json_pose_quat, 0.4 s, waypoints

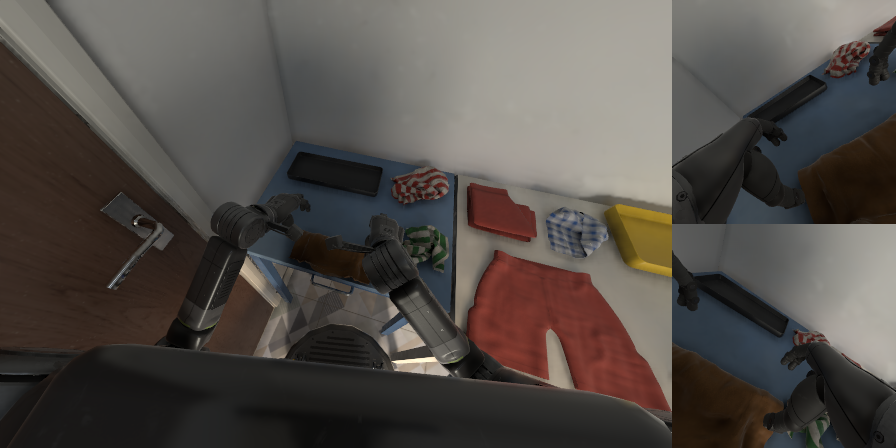R 377 -52 852, 19 7 -98, 96 -21 17, 76, tips 15 1 124, 24 92 126, 6 92 126, -10 40 66, -21 39 59. L 420 147 848, 14 -17 -98, -96 21 -17, 76, tips 15 -1 125, 24 -92 126, 6 -92 125, -10 -41 66, -21 -39 59. Base. Head 5 55. Camera 90 18 1372, 54 4 -84, 9 -100 0
{"right": {"position": [0.377, -0.052, 0.852], "rotation": [0.031, 0.771, 0.629, 0.097], "gripper": 0.076, "thumb": [0.015, 0.001, 0.124], "index": [0.024, 0.092, 0.126], "middle": [0.006, 0.092, 0.126], "ring": [-0.010, 0.040, 0.066], "little": [-0.021, 0.039, 0.059]}, "left": {"position": [0.420, 0.147, 0.848], "rotation": [0.002, -0.618, 0.778, -0.108], "gripper": 0.076, "thumb": [0.015, -0.001, 0.125], "index": [0.024, -0.092, 0.126], "middle": [0.006, -0.092, 0.125], "ring": [-0.010, -0.041, 0.066], "little": [-0.021, -0.039, 0.059]}, "base": [0.000, 0.000, 0.000], "head": [0.088, 0.957]}

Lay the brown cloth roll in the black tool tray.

{"right": {"position": [0.370, -0.061, 0.854], "rotation": [0.030, 0.771, 0.628, 0.103], "thumb": [0.015, 0.001, 0.125], "index": [0.024, 0.093, 0.126], "middle": [0.006, 0.093, 0.126], "ring": [-0.010, 0.040, 0.067]}, "left": {"position": [0.412, 0.139, 0.853], "rotation": [0.008, -0.618, 0.779, -0.107], "thumb": [0.015, -0.002, 0.124], "index": [0.024, -0.093, 0.126], "middle": [0.007, -0.092, 0.125]}, "base": [-0.003, -0.003, -0.003]}
